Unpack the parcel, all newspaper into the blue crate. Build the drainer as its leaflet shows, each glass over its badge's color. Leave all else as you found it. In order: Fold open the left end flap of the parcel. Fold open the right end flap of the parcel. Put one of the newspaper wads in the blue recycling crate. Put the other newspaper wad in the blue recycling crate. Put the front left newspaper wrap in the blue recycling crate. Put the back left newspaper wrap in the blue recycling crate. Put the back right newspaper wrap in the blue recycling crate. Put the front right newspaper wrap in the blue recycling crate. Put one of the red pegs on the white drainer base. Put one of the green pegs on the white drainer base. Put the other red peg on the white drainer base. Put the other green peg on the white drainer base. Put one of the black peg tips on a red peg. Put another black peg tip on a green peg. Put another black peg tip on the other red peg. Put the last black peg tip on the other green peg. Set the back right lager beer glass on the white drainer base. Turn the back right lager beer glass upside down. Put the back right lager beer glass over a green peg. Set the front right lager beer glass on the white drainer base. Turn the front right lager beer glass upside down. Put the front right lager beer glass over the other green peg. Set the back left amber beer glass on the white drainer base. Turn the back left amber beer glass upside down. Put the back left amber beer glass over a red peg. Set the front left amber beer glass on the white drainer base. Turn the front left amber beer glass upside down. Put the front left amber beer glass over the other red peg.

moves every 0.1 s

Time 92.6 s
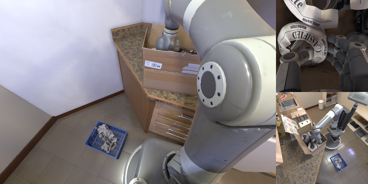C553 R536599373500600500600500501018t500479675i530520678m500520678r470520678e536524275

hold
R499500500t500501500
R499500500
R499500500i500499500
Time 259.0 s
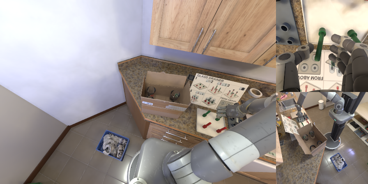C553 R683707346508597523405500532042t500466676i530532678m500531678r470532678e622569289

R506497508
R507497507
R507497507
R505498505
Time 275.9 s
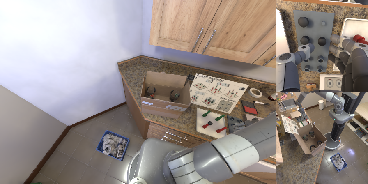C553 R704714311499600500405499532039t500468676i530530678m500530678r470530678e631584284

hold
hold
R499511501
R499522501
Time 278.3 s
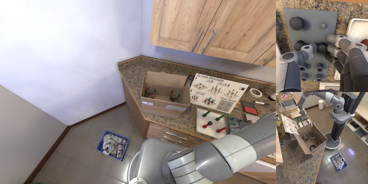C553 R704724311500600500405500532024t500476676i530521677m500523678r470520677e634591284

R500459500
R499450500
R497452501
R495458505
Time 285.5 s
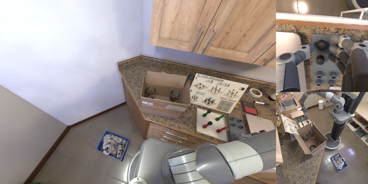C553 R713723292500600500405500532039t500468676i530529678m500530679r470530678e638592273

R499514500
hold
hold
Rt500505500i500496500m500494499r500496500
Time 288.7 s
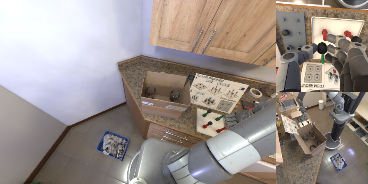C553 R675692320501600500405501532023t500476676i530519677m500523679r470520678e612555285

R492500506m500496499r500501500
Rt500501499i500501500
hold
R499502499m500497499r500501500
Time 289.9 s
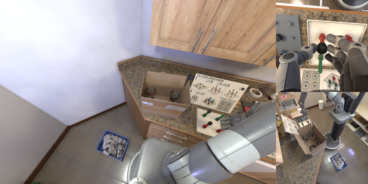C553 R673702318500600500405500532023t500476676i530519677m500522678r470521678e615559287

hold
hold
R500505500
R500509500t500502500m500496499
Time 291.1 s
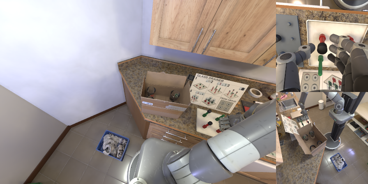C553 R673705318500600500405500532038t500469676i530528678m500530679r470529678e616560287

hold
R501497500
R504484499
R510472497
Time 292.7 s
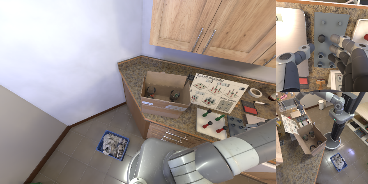C553 R719709306499600500405499532039t500468676i530529678m500531679r470530678e636592280

R500527501
R499509501
hold
hold
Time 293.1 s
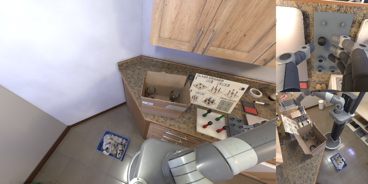C553 R719714306500600500405500532039t500468676i530529678m500531679r470530678e637596280

R500511500
R499522500
R498527500
R500523501
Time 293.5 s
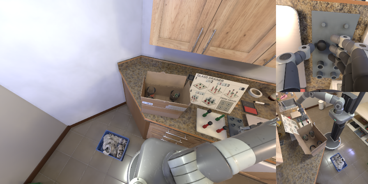C553 R718723306500600500405500532039t500468676i530529678m500531679r470530678e638601280

R499514501
hold
hold
Rt500505500i500497501m500494500r500497501
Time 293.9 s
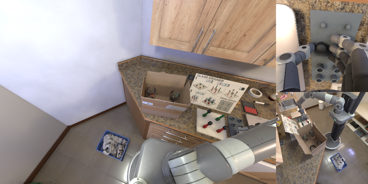C553 R718725306500600500405500532039t500468676i530529678m500530679r470530678e638604281

Ri500496501r500496501
Rt500505500m500494499r500496500
Rt500505500i500494500m500494500r500494500
Rt500501499i500499499m500498499r500498499
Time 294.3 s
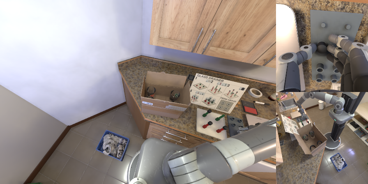C553 R718725306500600500405500532026t500474676i530524678m500523678r470525678e638604281

R500500500t500504499i500497499m500497499r500497499
Rt500505498i500498499m500497499r500498499
Rt500503500i500499500m500498500r500499500
hold
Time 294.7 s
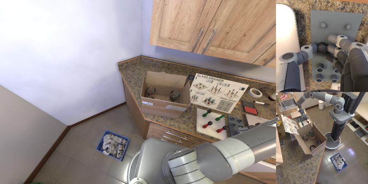C553 R718725306500600500405500532025t500475675i530523678m500524678r470523677e638604281

Rt500501500m500497499
Ri500499500
R500497500t500502499m500496499r500499500
R500479500
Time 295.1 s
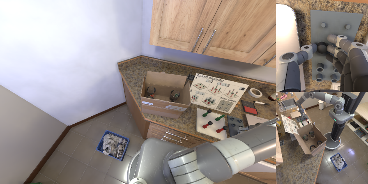C553 R718724306500600500405500532025t500475676i530522678m500523678r470522678e638604281

R500459500
R499450500t500503499
R498452501
R495458505i500499500r500499500
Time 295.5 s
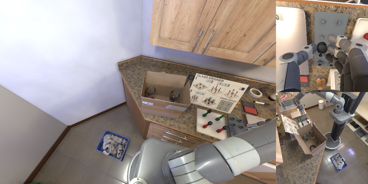C553 R718703307501600500405501532024t500475675i530522678m500523678r470522678e635589280

R491465511t500504499m500496499
R485473518
R480481523
R474490529m500495499
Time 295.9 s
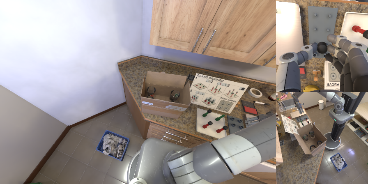C553 R711692315501600500405501532024t500476675i530521678m500523678r470521678e630578282

R470496534
R469499537
R468499537e483489522
R468500537
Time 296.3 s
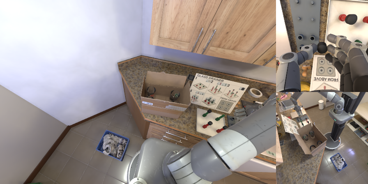C553 R697692331500600500405500532024t500476675i530521678m500523679r470521678e622572291

R468499538
R468500537
R470500534
R482500521
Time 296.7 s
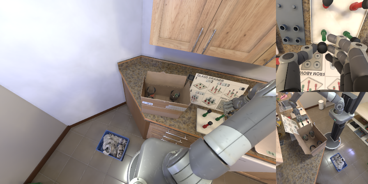C553 R683691347500600500405500532024t500476675i530521678m500523679r470521678e616569299

R494499507
hold
R501500499
R500502499
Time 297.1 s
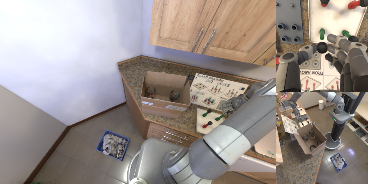C553 R683692347500600500405500532024t500476675i530521678m500523679r470521678e615568300

R499512495
R498522491
R498521492
R500513497
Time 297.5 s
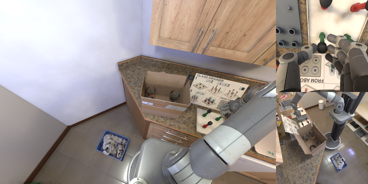C553 R682699344500600500405500532024t500476675i530521678m500523679r470521678e616571300

R500508500
R499507501
hold
R500501500
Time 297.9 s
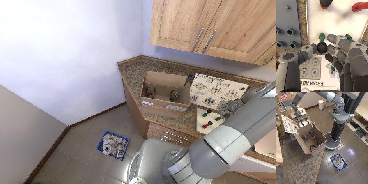C553 R682702344500600500405500532024t500476675i530521678m500523679r470521678e618573300

hold
hold
R500505500
R500509500t500502500
Rt500501500m500498500
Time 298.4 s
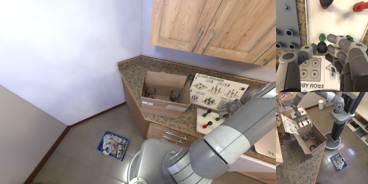C553 R682704344500600500405500532024t500476676i530521678m500523679r470521678e618574300

R500502500t500499500i500501500m500501500r500501500
Rt500498500i500503500m500503500r500503500
Rt500496500i500504500m500504500r500504500
Rt500495500i500505500m500505500r500505500
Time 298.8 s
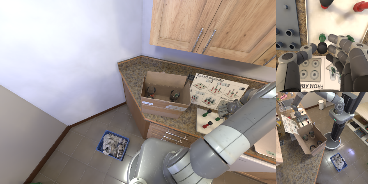C553 R682704344500600500405500532030t500473676i530524678m500526679r470524678e618574300

Rt500494500i500506500m500505500r500506500
hold
Ri500504500
Rm500500499r500502500
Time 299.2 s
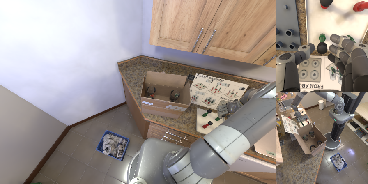C553 R682704344500600500405500532039t500468676i530529678m500530679r470529678e618574300

R500496500
R500476500500499499500
R500455500500498499500
R499445500499496498500
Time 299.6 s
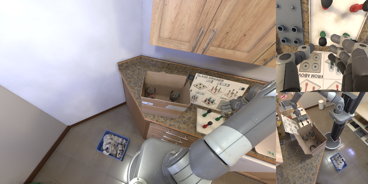C553 R683691344502600500405502530038t500468676i530530678m500530678r470530678e615568298

R498446500499494498500
R499446501499493498500
R499447500499493498500
R494451502499493497500
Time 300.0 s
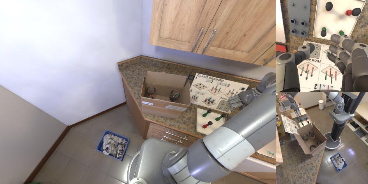C553 R682667345506600500402506519038t500468676i530530678m500530678r470530678e607555294

R488455505499493497500t500499500m500501500
R481461508499493498500
R475466510499493499500
R467473514499493500500e475482499
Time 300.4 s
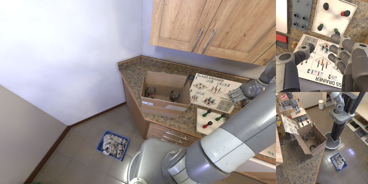C553 R672651348510600500401510509040t500467676i530530678m500531678r470530678e597545290

R461478516499493501500e474483500
R455483519499493501500
R452486519499493500500
R451488519500493500500
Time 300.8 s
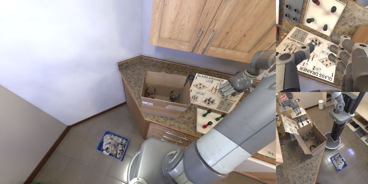C553 R652644356510600500401510497040t500467676i530530678m500531678r470530678e585538289

R451490520500493501500
R451493520500493501500
R451495521500493501500
R451497520499493500500
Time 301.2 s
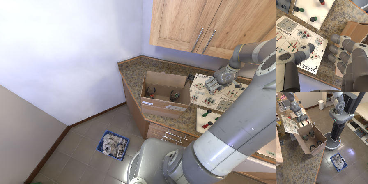C553 R630641365509600501401509487040t500467676i530530678m500531678r470530678e576533288

R450498520500493500500
R450499520500493501500
R450500519500493501500
R450501519500493500500
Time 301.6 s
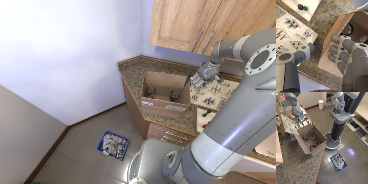C553 R608641374509600502403509476040t500467676i530530678m500531678r470530678e569531289

R449502518500493500500
R450503518500493501500
R452505517500493501500
R458511514500493500500
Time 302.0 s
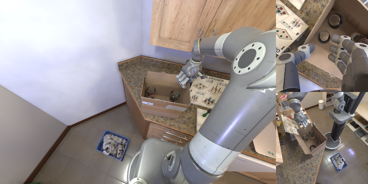C553 R586642382509600503407509466040t500467676i530530678m500531678r470530678e564531291

R464517512500493500500
R472525510500495501500
R481532509
R491542506
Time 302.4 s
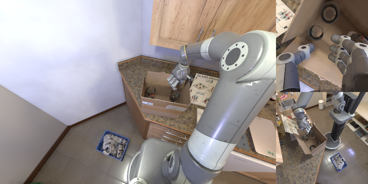C553 R575655386508600503409509460040t500467676i530530678m500531678r470530678e562534298

R498548503
R502551502
R504549501
R503530500
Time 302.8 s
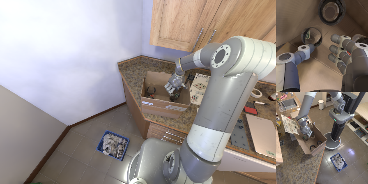C553 R576677386508600502409508460040t500467676i530530678m500531678r470530678e566542309

R501509500
R500500499
hold
R501502500
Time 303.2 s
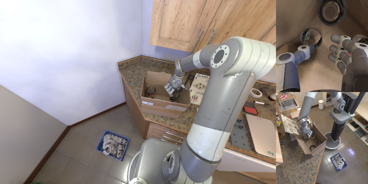C553 R576677387508600503409509460040t500467676i530530678m500531678r470530678e566543310

R502513502
R503525502t500504500i500497500m500496500r500497500
R503529503t500505500i500496500m500495500r500496500
R502528503
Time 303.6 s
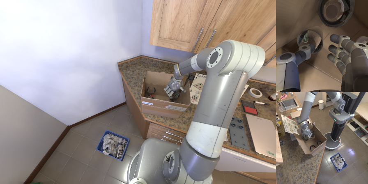C553 R577688388508600503409508460033t500471676i530527678m500527678r470527678e567548315

R501524501t500505500i500496500m500495500r500496500
R501521500i500496500r500496500
R500520500t500504499i500499500m500498500r500499500
R500520499t500501500i500498500m500499500r500498500
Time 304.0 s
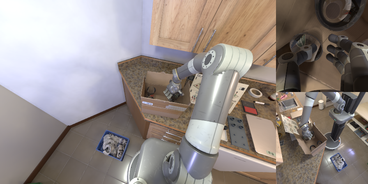C553 R577698388508600503409509460026t500475675i530524678m500524678r470524678e568553321

R500512499t500503499i500499500m500498500r500499500
R500503500t500500501m500499500
Rt500502500m500499500
Ri500498500m500497500r500498500
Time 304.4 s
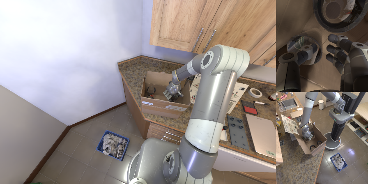C553 R577700388508600503409509460023t500476676i530523678m500522678r470523678e569555322

Rt500505500i500496500m500496500r500496500
Rm500496500
Rt500504500i500496500m500496500r500496500
Rt500504500i500496500m500496500r500496500
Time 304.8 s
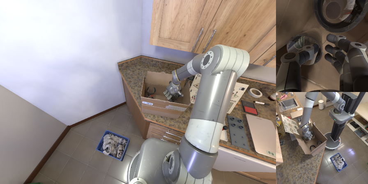C553 R577700388508600503409509460014t500480676i530519678m500518678r470519678e569555322

Rt500504500m500496500
Rt500504500i500496500m500496500r500496500
Rt500504500i500496500m500495500r500496500
Rt500504500
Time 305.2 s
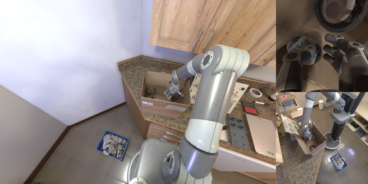C553 R577700388508600503409509460005t500484676i530515678m500513678r470514678e569555322

Rt500504500i500496500m500495500r500496500
Rt500504500i500496500m500495500r500496500
Rt500499500m500495500r500496500
Rt500499500i500496501m500501500r500496501
Ri500496501r500496501
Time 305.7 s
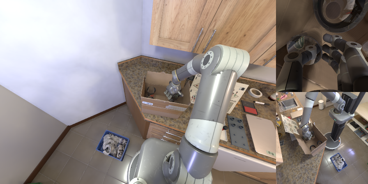C553 R577699388508600503409509460001t500485676i530510678m500510679r470510678e569555322

Rt500504499i500500499m500497499r500500499
Rt500511496i500497498m500492498r500497498
Rt500518492i500494496m500488496r500493496
Rt500519491i500492497m500487495r500492497
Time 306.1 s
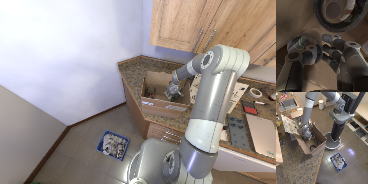C553 R577700388508600503409509460000t500489675i530507676m500510679r470506677e569555322

Rm500486494
Rm500484494
hold
Rm500483493
hold
R500498500
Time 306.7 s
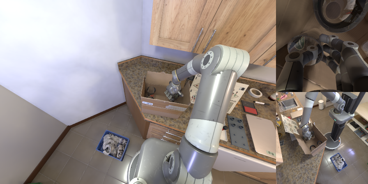C553 R577700388508600503409509460000t500490675i530501675m500511679r470502675e569555322

R500486500
R500472500
R499461499501499498500
R498454498501500497500
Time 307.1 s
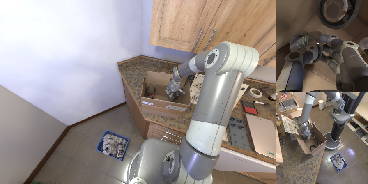C553 R577689388509600504409510460000t500490675i530501674m500511679r470502675e567549317

R496449499501500497500
R496447499501500496500e482475473
R496445498502500495500
R495444498502500495500
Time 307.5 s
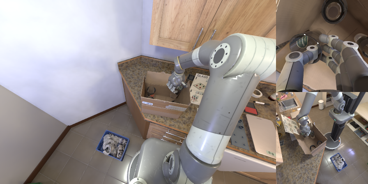C553 R575666387514599507410516460000t500490675i530501674m500511679r470502675e561538304

R496444498501500495500
R496445499501500495500
R496445499501500496500
R496445498501501496500
